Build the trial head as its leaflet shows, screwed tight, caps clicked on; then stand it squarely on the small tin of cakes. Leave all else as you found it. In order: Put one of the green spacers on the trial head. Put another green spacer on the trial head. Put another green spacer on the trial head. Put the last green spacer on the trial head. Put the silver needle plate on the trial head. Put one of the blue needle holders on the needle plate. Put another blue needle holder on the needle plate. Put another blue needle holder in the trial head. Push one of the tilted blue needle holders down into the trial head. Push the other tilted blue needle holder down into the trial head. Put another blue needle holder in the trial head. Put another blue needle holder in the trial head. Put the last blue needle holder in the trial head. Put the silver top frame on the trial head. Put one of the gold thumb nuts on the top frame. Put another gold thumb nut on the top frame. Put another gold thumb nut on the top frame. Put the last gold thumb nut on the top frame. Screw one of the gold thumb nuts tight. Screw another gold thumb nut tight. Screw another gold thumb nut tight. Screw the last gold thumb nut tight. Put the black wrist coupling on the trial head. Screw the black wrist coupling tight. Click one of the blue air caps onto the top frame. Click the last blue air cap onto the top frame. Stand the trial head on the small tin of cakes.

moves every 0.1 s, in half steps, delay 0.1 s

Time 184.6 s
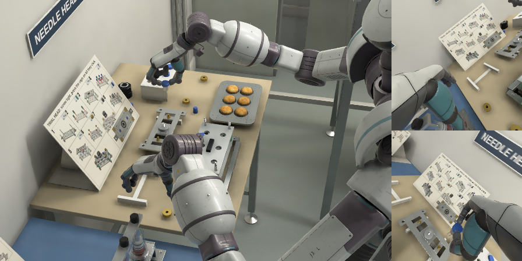C539 R467789663495600501401495491011t524535633i526578635m509556579e600777674 L464794540500600500591500459119t522514652i530370653m506370655e532777429

R539502399
R539508399498496499500
R536510400498496499500
R538510401498496499500
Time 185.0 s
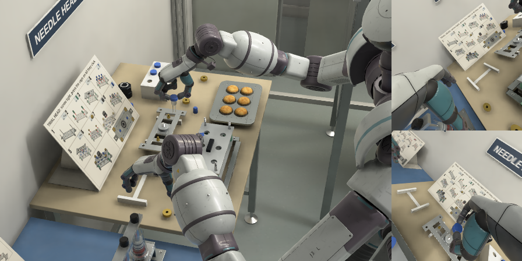C539 R476789641495600500401495487011t524535633i526578635m509556579e604782672 L464794540500600500591500459119t522514652i530370653m506370655e532777429

R538510401498494499500
R538512401
R537512402498496499500
R536512400498496499500
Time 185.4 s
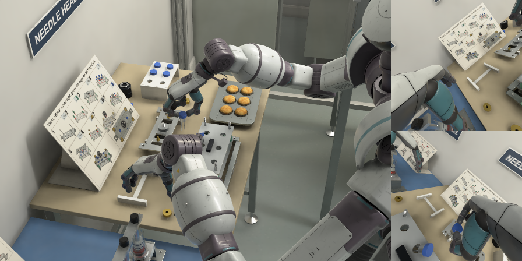C539 R483791623495600500401495485011t524535633i526578635m509556579e606787667 L464794540500600500591500459119t522514652i530370653m506370655e532777429

R537510402498496499500
R532508414498496499500
R529508426498496499500
R522508443
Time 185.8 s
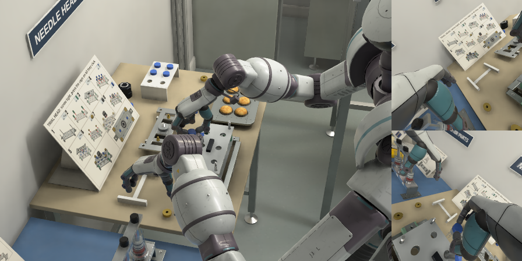C539 R492794600495600499402495482011t524535633i526578635m509556579e606793661 L464794540500600500591500459119t522514652i530370653m506370655e532777429

R515506458500498500500 L500500500
R507502478
R503500492
hold
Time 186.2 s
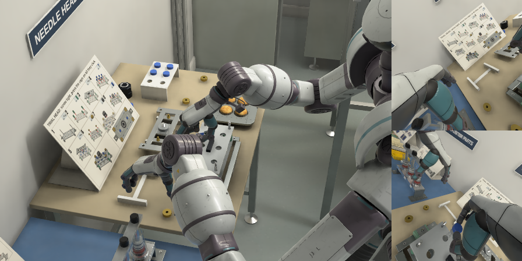C539 R495794592495600499402495481011t524535633i526578635m509556579e605796657 L464794540500600500591500459119t522514652i530370653m506370655e532777429

hold
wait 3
R500502500
R499506502
R499510502
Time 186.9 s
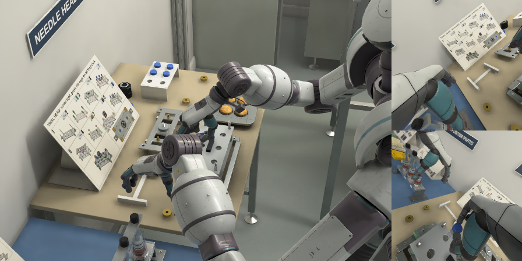C539 R495795592495600499402495481011t524535633i526578635m509556579e605796657 L464794540500600500591500459119t522514652i530370653m506370655e532777429

R500510500
R500510500
R500510500
R500510500
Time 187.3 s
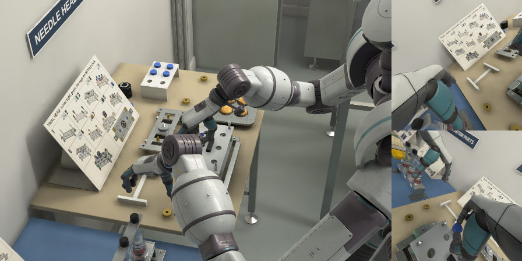C539 R495797592495600499402495481011t524535633i526578635m509556579e606797657 L464794540500600500591500459119t522514652i530370653m506370655e532777429

R500510500
R500510500
R500510500
R500510500
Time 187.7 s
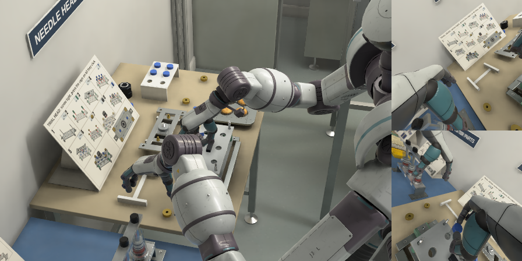C539 R495799592495600499402495481011t524535633i526578635m509556579e607797657 L464794540500600500591500459119t522514652i530370653m506370655e532777429

R500510500
R500512500
R500512500
R500510500
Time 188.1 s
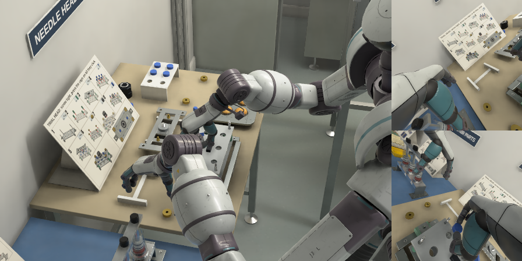C539 R495802592495600499402495481011t524535633i526578635m509556579e608798657 L464794540500600500591500459119t522514652i530370653m506370655e532777429

R500508500
R500510500
R500510500
R500510500
